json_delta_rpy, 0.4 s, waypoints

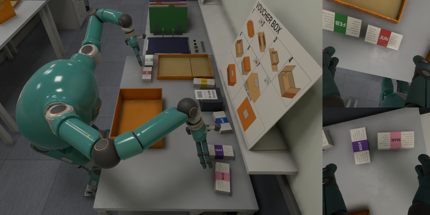R 691 -306 127, 42 -5 -91, -15 -99 -1, 126, tips 0 -88 137, 12 87 139, -12 87 139. L 357 340 132, 23 0 -97, 22 -97 5, 126, tips 0 84 140, 12 -86 139, -12 -85 140. Base. Camera 516 -806 871, -2 70 -72, 100 1 -1

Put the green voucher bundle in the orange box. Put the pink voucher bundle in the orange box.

{"right": {"grip": 0.89, "thumb": {"thumb_x": 0.0, "thumb_y": 30.3, "thumb_z": 11.2}, "index": {"index_x": 0.0, "index_y": -23.8, "index_z": 8.8}, "middle": {"middle_x": 0.0, "middle_y": -22.5, "middle_z": 8.8}}, "left": {"thumb": {"thumb_x": 0.0, "thumb_y": -4.5, "thumb_z": 3.1}, "index": {"index_x": 0.0, "index_y": 5.4, "index_z": 4.8}, "middle": {"middle_x": 0.0, "middle_y": 5.1, "middle_z": 4.6}}, "base": {"forward": -0.2, "left": -0.2, "turn_left": 0.0}}
